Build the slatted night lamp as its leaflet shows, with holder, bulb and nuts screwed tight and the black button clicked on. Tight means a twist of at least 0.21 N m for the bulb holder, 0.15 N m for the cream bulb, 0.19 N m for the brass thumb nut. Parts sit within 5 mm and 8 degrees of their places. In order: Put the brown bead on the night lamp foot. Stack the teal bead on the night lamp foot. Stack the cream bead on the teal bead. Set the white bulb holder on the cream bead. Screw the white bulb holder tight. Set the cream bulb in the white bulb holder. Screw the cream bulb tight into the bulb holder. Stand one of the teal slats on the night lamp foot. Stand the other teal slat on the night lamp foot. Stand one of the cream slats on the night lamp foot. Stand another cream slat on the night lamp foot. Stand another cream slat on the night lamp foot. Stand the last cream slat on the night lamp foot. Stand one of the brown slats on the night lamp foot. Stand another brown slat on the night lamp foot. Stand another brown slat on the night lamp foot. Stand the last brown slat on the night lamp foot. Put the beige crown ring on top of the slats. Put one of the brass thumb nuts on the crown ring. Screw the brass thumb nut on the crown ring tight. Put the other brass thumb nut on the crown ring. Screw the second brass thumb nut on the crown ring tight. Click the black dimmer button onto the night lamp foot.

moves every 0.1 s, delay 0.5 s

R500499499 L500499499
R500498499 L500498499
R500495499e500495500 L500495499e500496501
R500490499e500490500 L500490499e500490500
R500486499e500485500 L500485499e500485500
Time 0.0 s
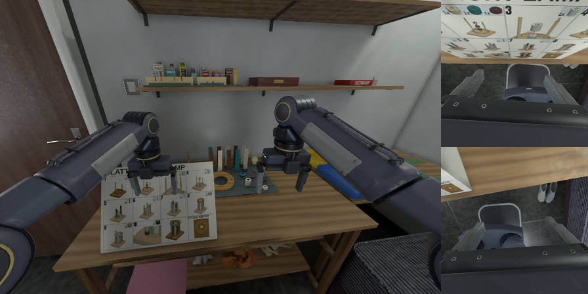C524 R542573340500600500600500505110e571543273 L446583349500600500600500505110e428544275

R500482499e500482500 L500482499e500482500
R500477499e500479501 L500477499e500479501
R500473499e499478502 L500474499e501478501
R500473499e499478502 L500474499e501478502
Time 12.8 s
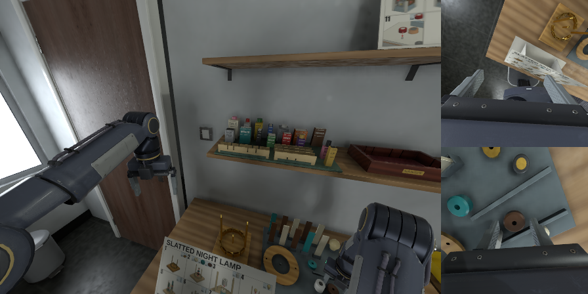C524 R619701334500600500571500430055e592573308 L446584349500600500600500505110e428544275

R499500499
hold
hold
hold
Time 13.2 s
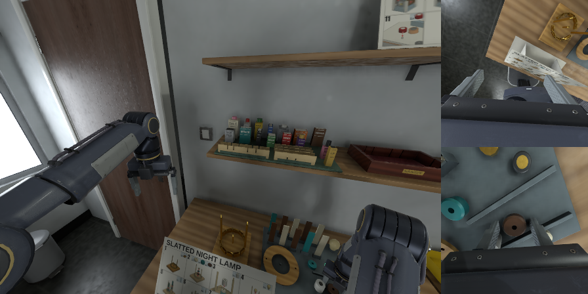C524 R619703334500600500571500430042e592575309 L446584349500600500600500505110e428544275

R500485500500502500500
R500471503501504500500
R496465508501505500500
R488468511500505500500
R475470515499505500500
R463474515500504500500
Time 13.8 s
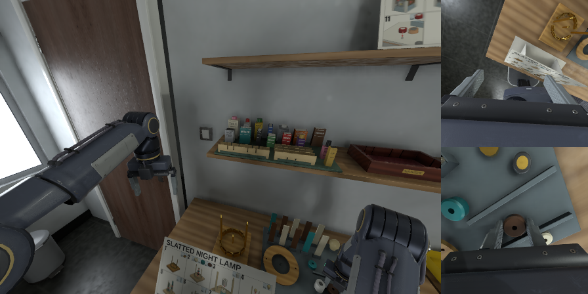C524 R619701334500600500571500429041e592573308 L446584349500600500600500505110e427544275

R455478514500504500500
R452482513500503500500
R450485513500503500500
R449486512
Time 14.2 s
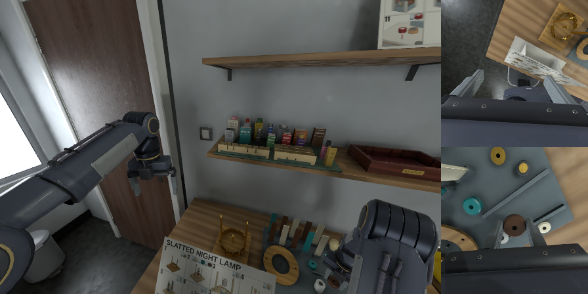C524 R615689338500600500566500425041e584564305 L446583349500600500600500505110e428544275

R448487512500502500500
R448488511500502500500
R449489511500502501500
R449489511500502501500
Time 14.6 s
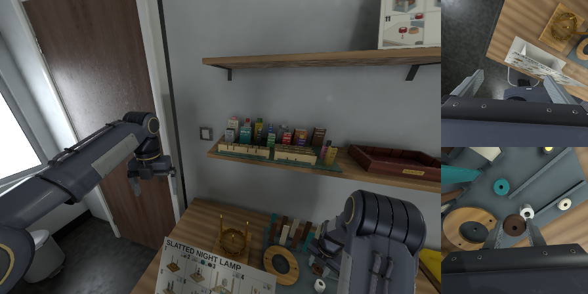C524 R597680344500600500562500421041e571557304 L446584349500600500600500505110e428544275

R449489511500503500500
R449489512500503500500
R450489512500503500500
R450489513500503501500
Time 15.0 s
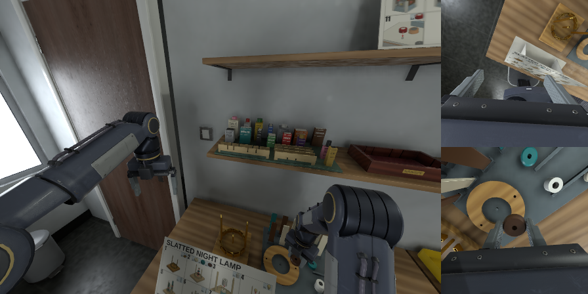C524 R575675350501600500559500419041e559554304 L446584349500600500600500505110e428544275

R449490515500503501500
R450491518500503500500
R454493524500503500500
R458495530501504500500
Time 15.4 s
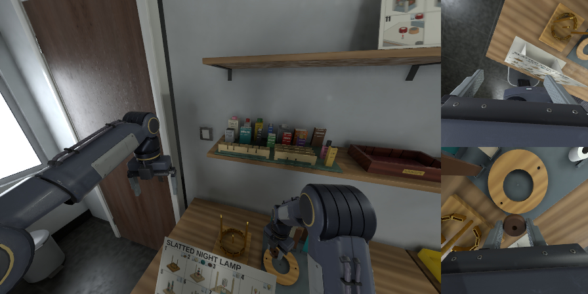C524 R554671355501600500556500417041e546553303 L446584349500600500600500505110e428544275

R465501535501505501500
R471507537500506501500
R481517532500505500500
R489524524501503500500
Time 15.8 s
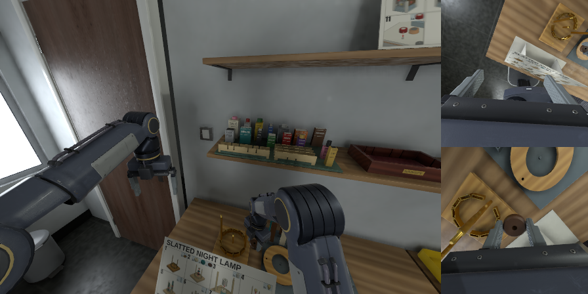C524 R532667362501600500552499415041e534556305 L446584349500600500600500505110e428544275

R495527513
R500523504501499501500
R501514500
hold
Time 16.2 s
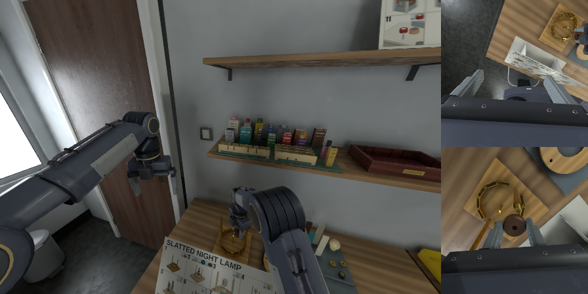C524 R518668377500600499545499411041e526567315 L446584349500600500600500505110e428544275

hold
hold
hold
hold
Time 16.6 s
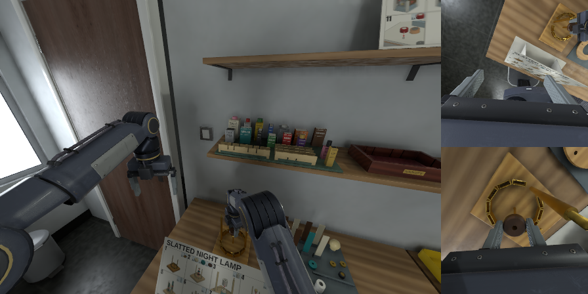C524 R516679382500600500545500410041e524573320 L446584349500600500600500505110e428544275

R501499499
hold
hold
R501500499
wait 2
R501500499
R501501499
R501503499
R500504499
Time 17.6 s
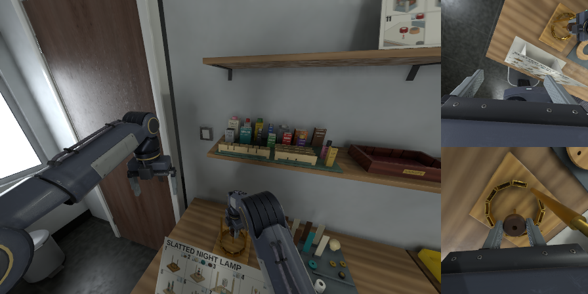C524 R516680382500600500545500411041e524573320 L446584349500600500600500505110e428544275

R500504499
R500504499
R500504499
R501504499
hold
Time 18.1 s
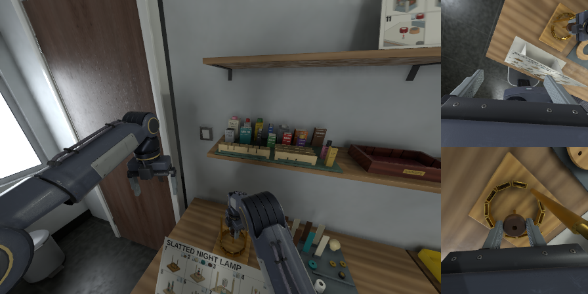C524 R516681382500600500545500411041e524574320 L446584349500600500600500505110e428544275

hold
hold
R500508499
R500518499
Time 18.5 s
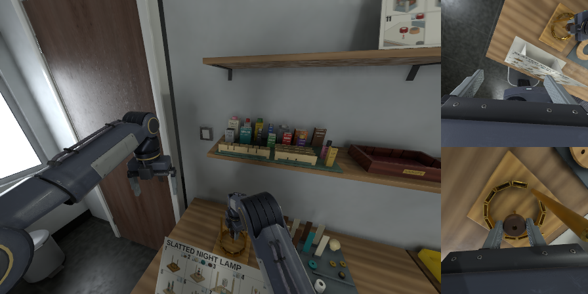C524 R516683382500600500545500411041e524575321 L446584349500600500600500505110e428544275

R501523499
R501522500
R501521499
R501521499
